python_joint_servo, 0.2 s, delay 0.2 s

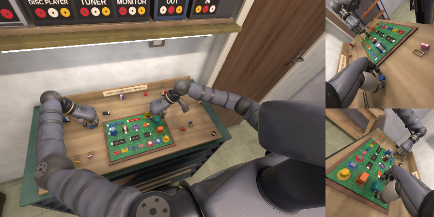R joints 63 20 -71 90 81 -65 -28, 495 53 60, 0 0 -100, 2 100 0, 16, tips 15 26 124, 15 69 126, 7 45 63, -10 42 56, -22 42 51. L joints 60 45 -52 49 100 -96 -101, 565 378 33, 0 0 -100, 17 98 0, 8, tips 15 -31 125, 16 -64 125, 6 -44 74, -10 -40 66, -22 -39 60. Torso joints 718. Camera 78 252 739, 55 -29 -78, -34 -93 11
right.servo_j([1.095, 0.349, -1.234, 1.568, 1.408, -1.132, -0.490])
right.gripper.move(0.016)
right.move_thumb(0.015, 0.026, 0.124)
right.move_index(0.015, 0.069, 0.126)
right.move_middle(0.007, 0.045, 0.063)
right.move_ring(-0.010, 0.042, 0.056)
right.move_little(-0.022, 0.042, 0.051)
left.servo_j([1.051, 0.783, -0.900, 0.854, 1.749, -1.674, -1.768])
left.gripper.move(0.008)
left.move_thumb(0.015, -0.031, 0.125)
left.move_index(0.016, -0.064, 0.125)
left.move_middle(0.006, -0.044, 0.074)
left.move_ring(-0.010, -0.040, 0.066)
left.move_little(-0.022, -0.039, 0.060)
torso.move(0.718)

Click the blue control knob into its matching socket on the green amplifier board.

right.servo_j([1.127, 0.329, -1.221, 1.570, 1.419, -1.161, -0.464])
right.gripper.move(0.019)
right.move_thumb(0.015, 0.023, 0.124)
right.move_index(0.015, 0.071, 0.126)
right.move_middle(0.007, 0.043, 0.070)
right.move_ring(-0.010, 0.040, 0.060)
right.move_little(-0.022, 0.041, 0.054)
left.servo_j([1.050, 0.782, -0.900, 0.852, 1.750, -1.674, -1.769])
left.gripper.move(0.000)
left.move_thumb(0.016, -0.041, 0.122)
left.move_index(0.016, -0.055, 0.123)
left.move_middle(0.006, -0.044, 0.072)
left.move_ring(-0.010, -0.040, 0.064)
left.move_little(-0.021, -0.039, 0.058)
